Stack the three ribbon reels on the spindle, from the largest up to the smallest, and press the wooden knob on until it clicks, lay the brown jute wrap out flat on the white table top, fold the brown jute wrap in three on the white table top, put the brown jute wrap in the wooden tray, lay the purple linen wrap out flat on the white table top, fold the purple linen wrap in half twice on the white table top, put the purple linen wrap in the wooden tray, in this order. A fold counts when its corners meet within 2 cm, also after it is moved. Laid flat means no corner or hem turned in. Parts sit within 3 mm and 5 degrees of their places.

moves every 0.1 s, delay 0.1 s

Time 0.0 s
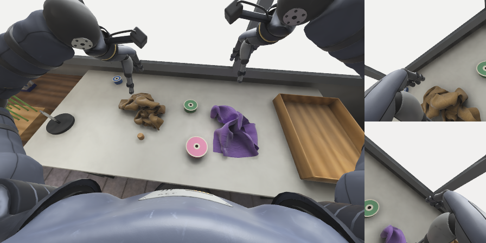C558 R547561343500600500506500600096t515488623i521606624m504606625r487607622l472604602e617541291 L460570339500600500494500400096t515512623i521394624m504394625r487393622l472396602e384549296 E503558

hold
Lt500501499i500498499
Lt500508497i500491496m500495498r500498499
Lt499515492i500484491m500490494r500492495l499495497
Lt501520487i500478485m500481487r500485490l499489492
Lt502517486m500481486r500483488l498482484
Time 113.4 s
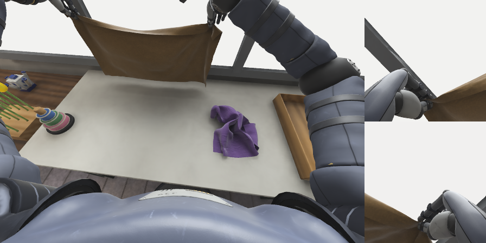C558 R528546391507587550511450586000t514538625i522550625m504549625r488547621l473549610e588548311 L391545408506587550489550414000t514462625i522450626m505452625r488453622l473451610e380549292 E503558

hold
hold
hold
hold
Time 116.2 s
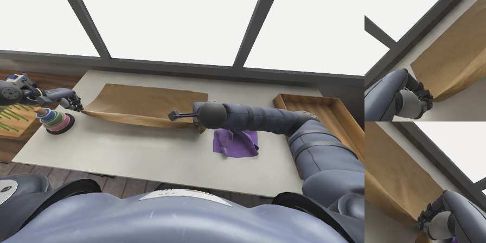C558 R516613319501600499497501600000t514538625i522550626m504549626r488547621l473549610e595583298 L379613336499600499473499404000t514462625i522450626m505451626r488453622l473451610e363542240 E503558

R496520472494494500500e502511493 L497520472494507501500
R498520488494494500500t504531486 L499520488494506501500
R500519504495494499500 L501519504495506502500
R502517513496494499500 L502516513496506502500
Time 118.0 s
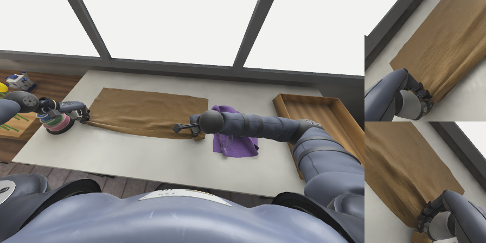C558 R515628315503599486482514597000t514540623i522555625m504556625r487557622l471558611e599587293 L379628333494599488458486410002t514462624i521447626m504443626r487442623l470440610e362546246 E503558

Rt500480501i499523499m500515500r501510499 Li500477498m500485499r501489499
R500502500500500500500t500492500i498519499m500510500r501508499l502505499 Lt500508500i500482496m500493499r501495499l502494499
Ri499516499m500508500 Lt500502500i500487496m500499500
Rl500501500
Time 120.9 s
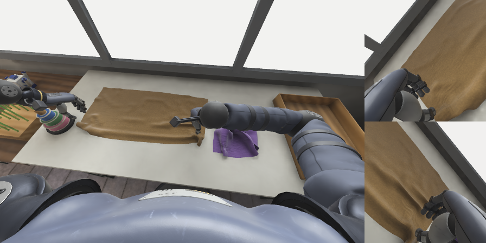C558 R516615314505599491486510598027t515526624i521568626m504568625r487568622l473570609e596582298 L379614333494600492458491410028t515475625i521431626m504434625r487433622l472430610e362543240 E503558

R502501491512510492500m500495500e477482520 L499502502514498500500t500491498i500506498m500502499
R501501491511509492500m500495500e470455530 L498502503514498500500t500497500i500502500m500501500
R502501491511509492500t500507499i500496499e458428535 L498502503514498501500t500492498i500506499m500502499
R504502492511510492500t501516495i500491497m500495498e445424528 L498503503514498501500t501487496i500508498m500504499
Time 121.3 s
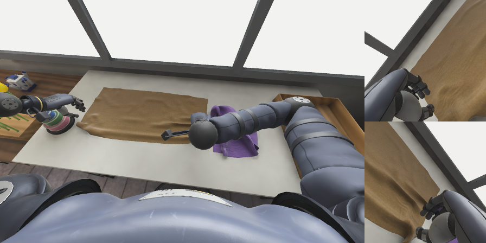C558 R517615311517598506500494600022t515528624i521565626m504565625r487565622l473567610e586571308 L378615336493599513461509408018t515469624i521436625m504436625r487435622l472433609e363540235 E503558

R504503493511511491500t500503499i500498499m500499499e436435518 L498503502514498500500t500502500i500499500m500500501e501498495
R503503493511510491500t500495501i500503501m500501500e432449508 L499504502514498500500m500499501
R502503493511510492500e432463499 L499506502513498501500
R502505494511510492500e438477493 L499510503511498501500e501497506
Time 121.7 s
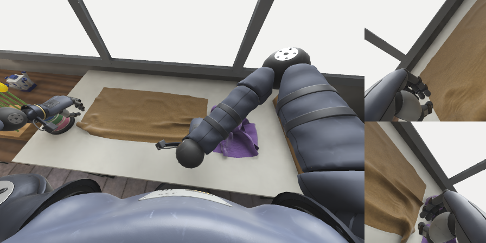C558 R519616308531593520512475596012t515535623i521561624m504563624r487565622l473567610e559543317 L377616338491594533464528411014t515467623i521438625m504437625r487435622l472433609e363539232 E503558

R502515494507507494500e455499494 L500517503507499500500e499501513
R502525494503504497500e474516497 L500524502e498506514
R502525496e489521500 L500522501e499507514
R501520499500500500500e496519500 L500516500e499506508
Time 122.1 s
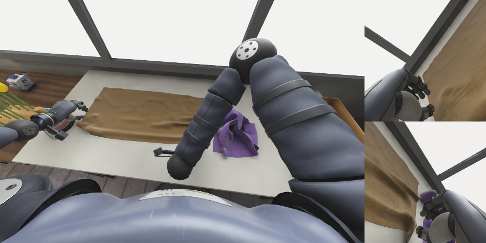C558 R521622306541587527520463591020t515529624i521564625m504564625r487565622l473567610e539541315 L377623339490590543465538414019t515470624i521436625m504436625r487435622l472433609e363540236 E503558

R500511500 L500508500e500504505
R500503499
Rt501497501 Lt501502501
Lt501504502
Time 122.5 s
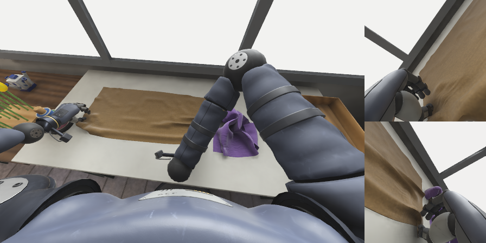C558 R521627306541587527520462590017t514533623i521564625m504564625r487565622l473567610e538545315 L377626339490589543465538414017t514468623i521436625m504436625r487435622l472433609e363540239 E503558

R501502499499500501500t501495502 L501502501
R504502494496501503500e512504503 L503502508t501505502
R507502489493502506500t501493502e524509505 L506503515
R509503487491503507500t501492502e531511505 L507504519t502505501e499506507
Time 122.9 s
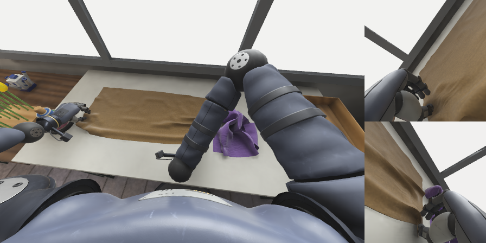C558 R522627305540588525521465591016t515533624i521564625m504564625r487565622l473567610e541546316 L377627340490590543465538414018t514469624i521436625m504436625r487435622l472433609e363541240 E503558

R510503485490503508500t501491502e533512504 L508504520e499513512
R509503486490502507500t501490502e529508502 L507504518
R508501488491501506500t501489502e522500501 L506502515
R505489493491498504500t501488502e518480500 L504491509t504503500e499505505
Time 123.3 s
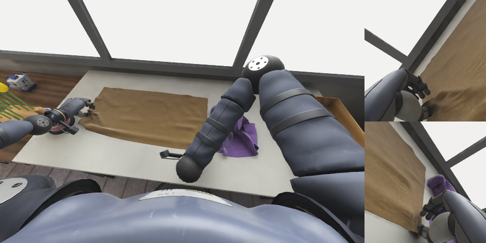C558 R525628298530595512528479594016t515534624i521564625m504564625r487565622l473567610e553550317 L379627348490590543465538414020t513471625i521436625m504436625r487435622l472433609e362545245 E503558

R502477498490495503500e523466499 L503478504e501490494
R500471500491495503500t500499500 L501470501t501500500
R501474500493495502500t499505499 L502474499t499498500
R501485501496497501500t499506499 L502483501t498497500
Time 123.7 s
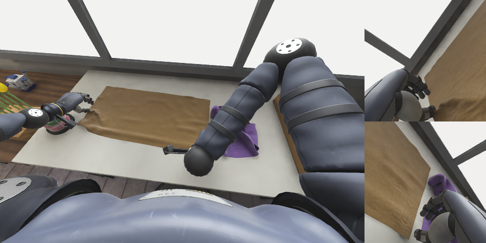C558 R526620296525597500524494597027t516523625i521564625m504564625r487565622l473567610e563539316 L380620350490590543465537414023t517474625i521436625m504436625r487435622l472433609e363542243 E503558

R500496501498499501500
hold
Rt500501500
R500499502 L500499499
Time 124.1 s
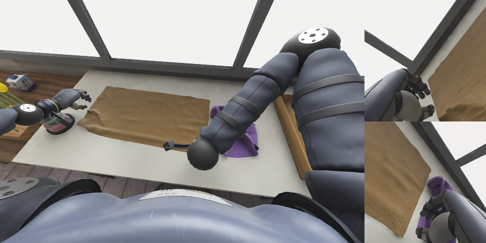C558 R526616296524597497521498598021t515528625i521564625m504564625r487565622l473567610e568535315 L381615350490590543465537414020t515471625i521436625m504436625r487435622l472433609e363539243 E503558

R499496516500497502500 L500499496
R497493532500494504500 L498500493
R499489543500491505500e538478486 L497500491
R503486546500489506500e545478481 L497500489
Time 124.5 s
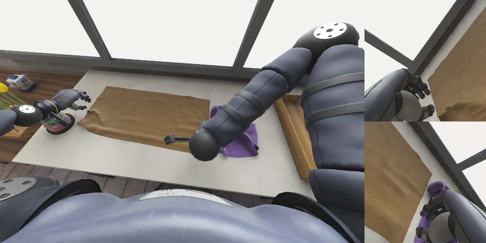C558 R525615303521598497517499599020t515529625i521564625m504564625r487565622l473567610e574532314 L380615349490590543465538414020t515471625i521436625m504436625r487435622l472433609e363539241 E503558

R512483543500488506500e555482475 L497500487
R523480537499486506500e561485466 L497500486
R532479531499485506500 L496500485
R537478527500484506500 L496499485
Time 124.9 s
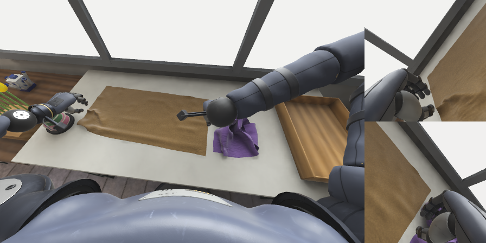C558 R530607322513599499498501600020t515529625i521564625m504564625r487565622l473567610e597523302 L379615343490590543465538414020t515471625i521436625m504436625r487435622l472433609e363539235 E503558

R540478524500483505500 L496500486
R542477523499484504500 L497500488
R542477522499485504500e538512451 L497500490
R540478521499485504500e529515459 L497501491
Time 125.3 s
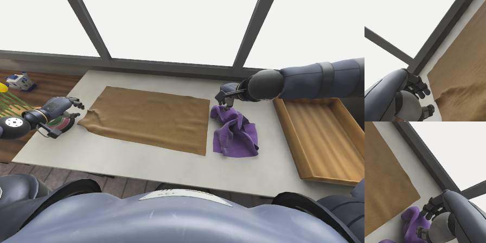C558 R547597333506600500474501597020t515529625i521564625m504564625r487565622l473567610e622523280 L377615337490590543465538414020t515471625i521436625m504436625r487435622l472433609e363542228 E503558

R532483517500487503500e518512472 L498500493
R522488513501491502500e509506484 L499500495
R511494507500495501500 L499501497
R503498502
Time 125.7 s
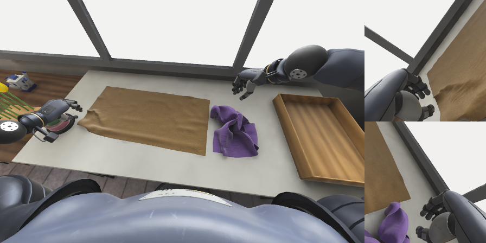C558 R561590341500600501457499590020t515529625i521564625m504564625r487565622l473567610e631528266 L376615334490590543465538414020t515471625i521436625m504436625r487435622l472433609e364543224 E503558

hold
hold
hold
hold
L496511500496501502500
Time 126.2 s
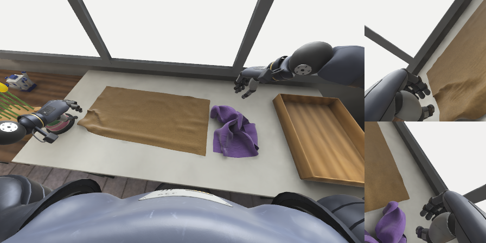C558 R562589342500600500456500590020t515529625i521564625m504564625r487565622l473567610e631528266 L376615334490590543465537414020t515471625i521436625m504436625r487435622l472433609e364543223 E503558

L494522501491501503500
L496524502492501503500
L499520503495500502500
L500514503498500501500
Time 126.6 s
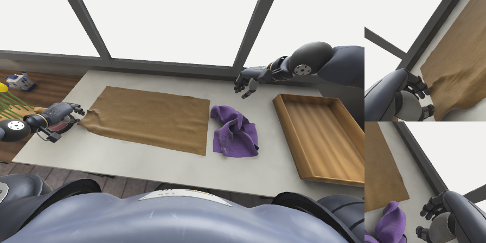C558 R562589341500600500456500590020t515529625i521564625m504564625r487565622l473567610e631528265 L375623334488593535463528412020t515471625i521436625m504436625r487435622l472433609e363540231 E503558

L502512502499500500500
L500506495
L498504486
L498503482t501503500
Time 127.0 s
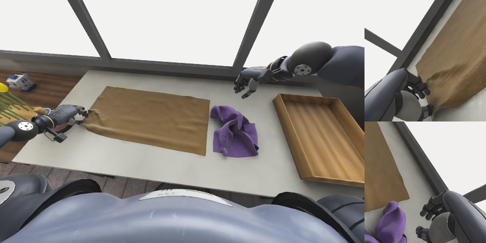C558 R562589341500600500456500590020t515529625i521564625m504564625r487565622l473567610e631528266 L374627334487593533463526411017t514468624i521436625m504436625r487435622l472433609e363541234 E503558

L498502480t501505501
L499502480t502506501
L499499483t502507501
L500488489t502508501
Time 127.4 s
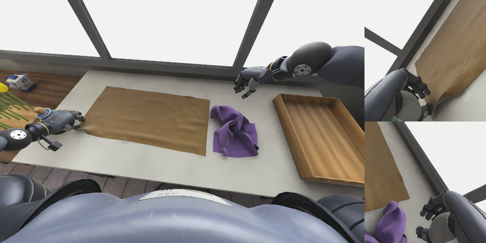C558 R562589342500600500456500590020t515529625i521564625m504564625r487565622l473567610e631528266 L373628326487593533463526411016t514467623i521436625m504436625r487435622l472433609e364544225 E503558

L501475496t501506501
L502471499t500500501
L502475500t499497500
L501485500
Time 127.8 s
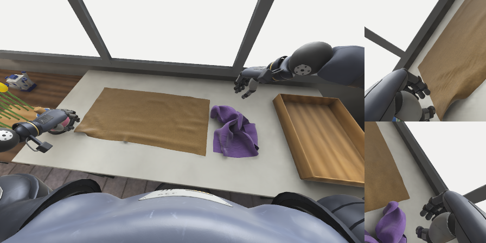C558 R562589341500600500456500590020t515529625i521564625m504564625r487565622l473567610e631528266 L374619323487594533463526411023t516474625i521436625m504436625r487435622l472433609e366537220 E503558

hold
hold
hold
L509512498
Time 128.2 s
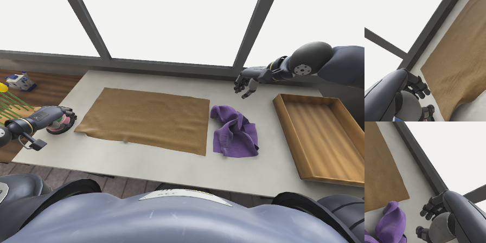C558 R562589341500600500456500590020t515529625i521564625m504564625r487565622l473567610e631528266 L374615323487594533463526411020t515471624i521436625m504436625r487435622l472433609e366535219 E503558

L516524496
L514524496
L507518498
L503515499
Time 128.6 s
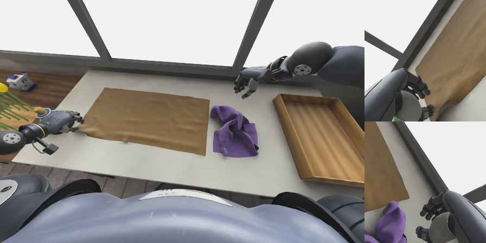C558 R562589341500600500456500590020t515529625i521564625m504564625r487565622l473567610e631528266 L379623322487594533463526411020t515471624i521436625m504436625r487435622l472433609e365533225 E503558

L501513499
L500507499e499508499
L498504498e500506495
L497503498499500499500t502503501
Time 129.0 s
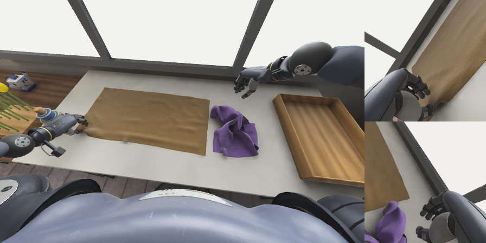C558 R562589342500600500456500590020t515529625i521564625m504564625r487565622l473567610e631528266 L379628322487593533463526411017t514468624i521436625m504436625r487435622l472433609e364536227 E503558

L497500497t502504501
L500487499
L504473502t501506501
L506468503t500502500
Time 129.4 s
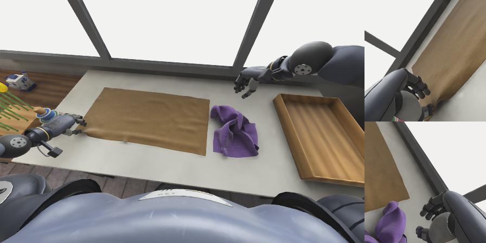C558 R562589341500600500456500590020t515529625i521564625m504564625r487565622l473567610e631528266 L379625321488594532463526411019t515470624i521436625m504436625r487435622l472433609e365535224 E503558

L506472503t499500500
L503483502t499498500
hold
Lt500499500
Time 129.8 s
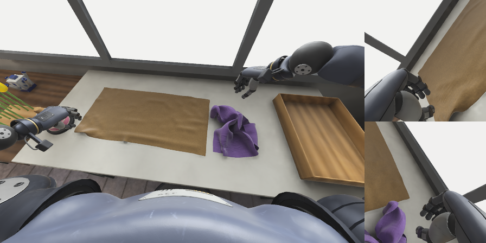C558 R562589341500600500456500590020t515529625i521564625m504564625r487565622l473567610e631528266 L381614322487594532463526411021t515472624i521436625m504436625r487435622l472433609e367525225 E503558

hold
L502498501
R500499499 L511489504496502499500
R500498498 L521479507491504498500
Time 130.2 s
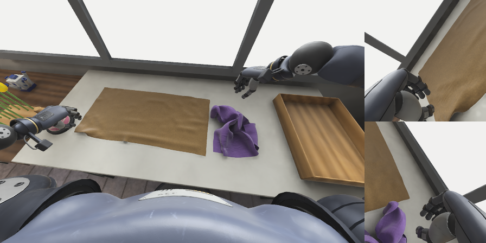C558 R562589341500600500456500590020t515529625i521564625m504564625r487565622l473567610e631528266 L381614322488594532463526411020t515471624i521436625m504436625r487435622l472433609e367524225 E503558

R500497498 L531472510488506497500
R500497497 L539470513487507496500e517459533
R500496496 L543472514489506496500
R499495496 L546477515492505497500
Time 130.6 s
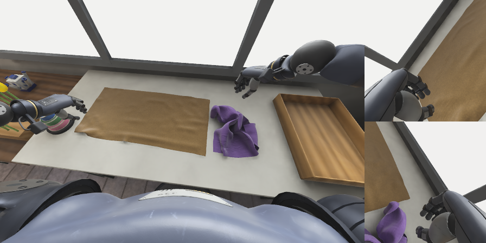C558 R561588340500600500456500590020t515529625i521564625m504564625r487565622l473567610e631528265 L394603326494598517457513411020t515471624i521436625m504436625r487435622l472433609e373507237 E503558

R499495497 L547481515495504498500
R499496497 L548483515497503499500
R499496496 L548484515498503499500
R499496496 L548485515498503499500
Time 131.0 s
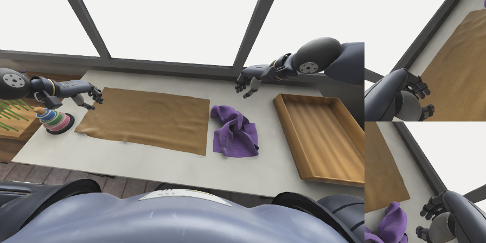C558 R561586339500600500456500590020t515529625i521564625m504564625r487565622l473567610e632528264 L415594332497600508451505413020t515471624i521436625m504436625r487435622l472433609e384493253 E503558

R499496497 L548486515498502498500e528483528
R499496497 L548486515498502498500e526487525
R499497498 L546486514498503499500e523491522
R499497498 L544487513497503499500e515498519
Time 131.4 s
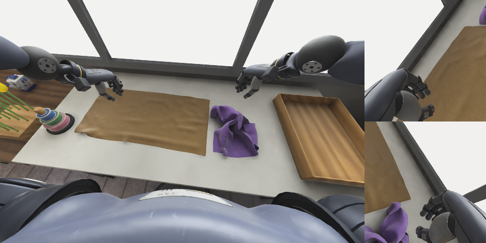C558 R561584337500600500456500590020t515529625i521564625m504564625r487565622l473567610e632528263 L436588338498600504448502415020t515471624i521436625m504436625r487435622l472433609e398485266 E503558

R499497498 L535489511e506503515
R499498498 L524492508499501499500e501504511
L513496505e499503506
R499499499 Le499502502
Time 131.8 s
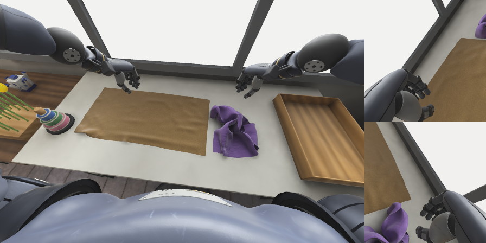C558 R560583337500600500456500590020t515529625i521564625m504564625r487565622l473567610e632527262 L452583343499600501445500417020t515471624i521436625m504436625r487435622l472433609e402485273 E503558

hold
R500500500
hold
B500500503
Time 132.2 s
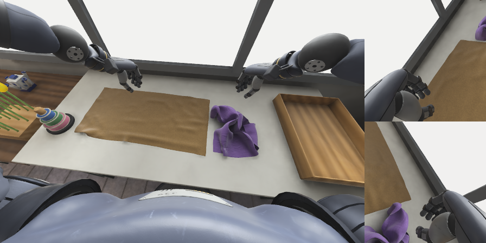C558 R560583337500600500456500590020t515529625i521564625m504564625r487565622l473567610e632527262 L453583344499600500445500417020t515471624i521436625m504436625r487435622l472433609e402485274 E503558

B500500510
B500500519
B500500528
L498500499 B500500536
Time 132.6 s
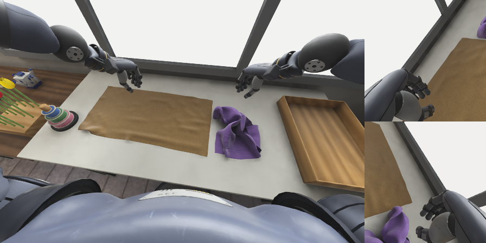C558 R560583337500600500456500590020t515529625i521564625m504564625r487565622l473567610e632527261 L453583343499600500445500417020t515471624i521436625m504436625r487435622l472433609e402485275 E503558

R499500500 B500500543
B500500550
R499499500 B500500556
B500500562
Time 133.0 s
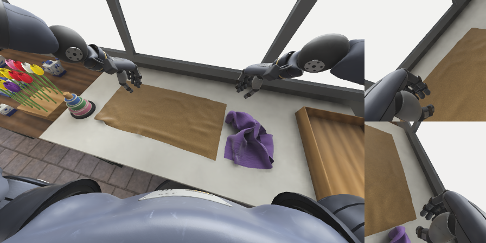C558 R560583337500600500456500590020t515529625i521564625m504564625r487565622l473567610e633527259 L453583343499600501445500417020t515471624i521436625m504436625r487435622l472433609e403485276 E503558

L499500500 B500500567
R499500500 B500500571
B500500575
B500500578
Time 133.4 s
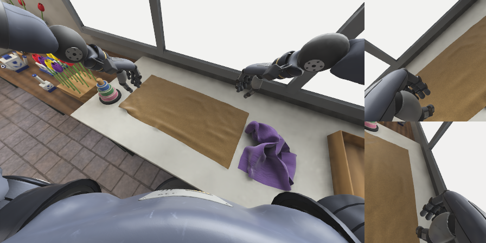C558 R560583337500600500456500590020t515529625i521564625m504564625r487565622l473567610e633527259 L453583343499600500445500417020t515471624i521436625m504436625r487435622l472433609e403485276 E503558

B500500580
B500500581
B500500582
L499499499500499500500 B500500581
